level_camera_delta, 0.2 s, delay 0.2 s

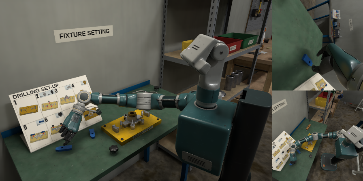R -345 618 766, -56 82 -12, 19 -2 -98, 25, tips 15 19 125, 15 75 125, 6 43 75, -10 40 66, -21 39 60. Base. Camera 678, 0 42 91, 100 0 0

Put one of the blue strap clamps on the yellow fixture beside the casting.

R491521497501499501499t500500500i500500500m500500499r500500500l500500500 B500500500
